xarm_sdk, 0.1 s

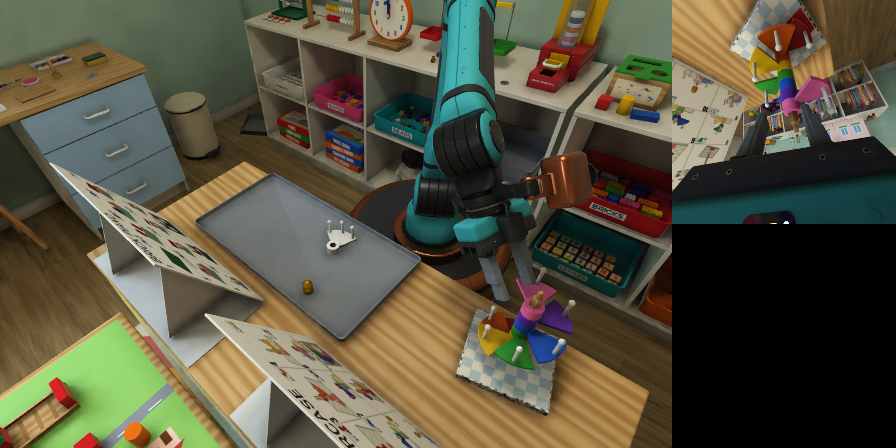R 651 -34 190, 56 31 -77, -49 87 0, 46. Camera 1015 -282 688, -72 -3 -69, 1 100 -6
arm.set_servo_cartesian([651.2, -33.9, 190.2, -179.7, 40.0, -150.8])
arm.set_gripper_position(357)

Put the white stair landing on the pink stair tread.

arm.set_servo_cartesian([604.0, -96.8, 179.2, -179.8, 40.0, -160.3])
